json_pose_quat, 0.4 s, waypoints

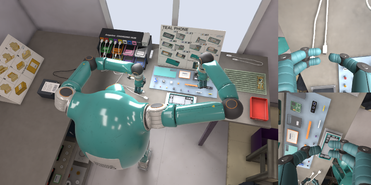R 350 -432 193, 0 0 -100, -94 -35 1, 14, tips 0 -16 130, 12 15 130, -12 15 131. L 330 -63 43, -1 -2 -100, 98 -19 0, 15, tips 0 17 129, 12 -15 130, -12 -16 131. Base. Camera -354 -322 1348, 44 18 -88, 21 -97 -9
{"right": {"position": [0.350, -0.432, 0.193], "rotation": [0.003, 0.822, -0.569, -0.001], "gripper": 0.014, "thumb": [0.000, -0.016, 0.130], "index": [0.012, 0.015, 0.130], "middle": [-0.012, 0.015, 0.131]}, "left": {"position": [0.330, -0.063, 0.043], "rotation": [0.005, 0.772, 0.635, -0.009], "gripper": 0.015, "thumb": [0.000, 0.017, 0.129], "index": [0.012, -0.015, 0.130], "middle": [-0.012, -0.016, 0.131]}, "base": [0.000, 0.000, 0.000]}

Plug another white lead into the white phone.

{"right": {"rotation": [0.002, 0.822, -0.569, -0.001], "thumb": [0.000, -0.016, 0.129], "index": [0.012, 0.014, 0.131], "middle": [-0.012, 0.015, 0.130]}, "left": {"position": [0.331, -0.061, -0.001], "rotation": [0.007, 0.775, 0.632, -0.010], "middle": [-0.012, -0.016, 0.130]}}
